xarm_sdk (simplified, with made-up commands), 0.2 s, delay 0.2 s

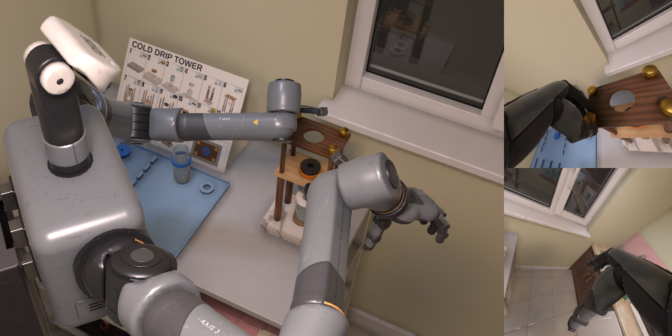R 542 -223 1396, 0 0 -100, 100 0 0, 96, tips 17 -13 122, 29 106 123, 6 107 125, -18 107 121. L 596 306 1161, 0 0 -100, -42 -91 0, 22, tips 17 -28 124, 25 -66 125, 6 -66 124, -13 -40 66. Base. Camera -14 -780 2315, 30 62 -72, 91 -40 3
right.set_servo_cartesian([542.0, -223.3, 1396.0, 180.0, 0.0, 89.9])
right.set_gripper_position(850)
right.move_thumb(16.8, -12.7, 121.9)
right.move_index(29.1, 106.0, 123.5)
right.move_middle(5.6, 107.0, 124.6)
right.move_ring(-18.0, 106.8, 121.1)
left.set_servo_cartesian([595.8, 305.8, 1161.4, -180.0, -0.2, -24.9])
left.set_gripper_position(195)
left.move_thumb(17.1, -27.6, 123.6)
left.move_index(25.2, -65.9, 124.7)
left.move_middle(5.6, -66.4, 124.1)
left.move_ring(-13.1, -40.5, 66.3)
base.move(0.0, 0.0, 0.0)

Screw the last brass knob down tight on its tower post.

right.set_servo_cartesian([541.9, -223.4, 1396.0, 180.0, 0.0, 89.9])
left.set_servo_cartesian([594.7, 306.8, 1160.2, -180.1, 0.2, -32.6])
left.set_gripper_position(173)
left.move_thumb(17.0, -26.9, 123.7)
left.move_index(25.2, -65.4, 123.8)
left.move_middle(5.6, -59.7, 124.8)
left.move_ring(-13.2, -40.5, 66.4)
base.move(0.1, 0.0, 0.0)
